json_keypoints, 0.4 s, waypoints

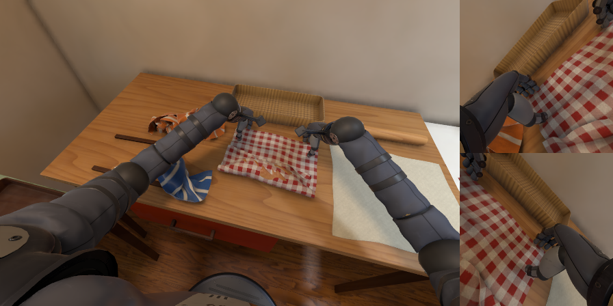R 630 -133 869, 4 0 -100, 98 19 4, 51, tips 15 14 124, 21 80 125, 4 80 125, -12 81 121, -28 83 110. L 644 104 868, 3 -1 -100, -97 24 -3, 52, tips 15 -13 125, 21 -80 126, 4 -80 125, -13 -80 122, -27 -83 109. Base. Head 15 52. Camera 123 19 1409, 60 16 -79, 26 -97 0
{"right": {"points": [626.1, -132.9, 989.0, 595.4, -139.5, 867.7, 665.5, -125.6, 870.3], "thumb": [15.0, 13.7, 124.1], "index": [21.2, 79.8, 125.0], "middle": [3.8, 80.5, 124.9], "ring": [-12.3, 80.8, 121.3], "little": [-27.9, 82.8, 109.6]}, "left": {"points": [639.8, 104.3, 988.3, 608.8, 112.1, 867.1, 678.5, 94.9, 869.5], "thumb": [14.7, -13.4, 124.7], "index": [21.3, -80.2, 125.6], "middle": [3.9, -80.1, 125.5], "ring": [-12.5, -80.5, 121.8], "little": [-27.2, -82.8, 109.3]}, "base": [0.0, 0.0, 0.000], "head": [0.261, 0.907]}

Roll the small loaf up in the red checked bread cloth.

{"right": {"points": [633.3, -131.8, 975.5, 601.5, -137.5, 854.5, 671.4, -123.6, 856.5], "thumb": [14.9, 14.3, 124.1], "index": [21.2, 80.0, 125.0], "middle": [3.9, 80.6, 124.8], "ring": [-12.3, 81.0, 121.3], "little": [-27.9, 83.0, 109.6]}, "left": {"points": [644.5, 102.2, 974.8, 614.8, 109.1, 853.3, 684.4, 92.0, 856.6], "thumb": [14.8, -13.9, 124.6], "index": [21.3, -80.4, 125.6], "middle": [4.0, -80.1, 125.5], "ring": [-12.5, -80.7, 121.8], "little": [-27.2, -83.0, 109.3]}, "base": [0.0, 0.0, 0.001]}
